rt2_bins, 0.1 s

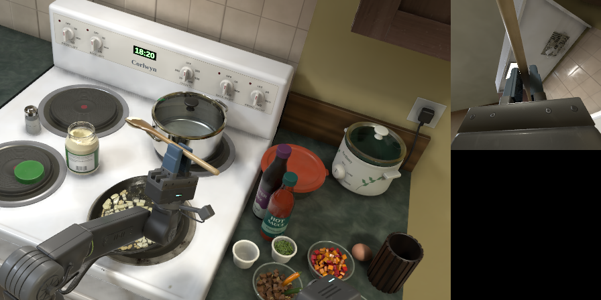R 328 -135 383, 42 -1 91, 72 -61 -33, 16. Camera -393 -292 1060, 75 7 -66, 23 -96 16

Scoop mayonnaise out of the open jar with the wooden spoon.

0 129 128 128 129 128 129 254
